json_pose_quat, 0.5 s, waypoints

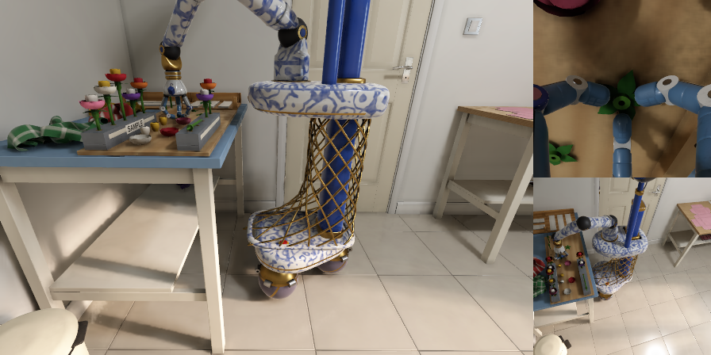R 517 39 819, 0 0 -100, 94 -35 0, 26, tips 0 -21 133, 18 11 132, -18 10 132. Base. Camera 167 1120 1015, -1 -92 -39, -100 1 1
{"arm": {"position": [0.517, 0.039, 0.819], "rotation": [0.001, 0.821, 0.572, -0.003], "gripper": 0.026, "thumb": [0.000, -0.021, 0.133], "index": [0.018, 0.011, 0.132], "middle": [-0.018, 0.010, 0.132]}, "base": [0.000, 0.000, 0.000]}

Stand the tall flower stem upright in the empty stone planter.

{"arm": {"position": [0.518, 0.039, 0.818], "rotation": [0.001, 0.820, 0.572, -0.002], "gripper": 0.015, "thumb": [0.000, -0.015, 0.133], "index": [0.014, 0.009, 0.132], "middle": [-0.014, 0.007, 0.132]}}
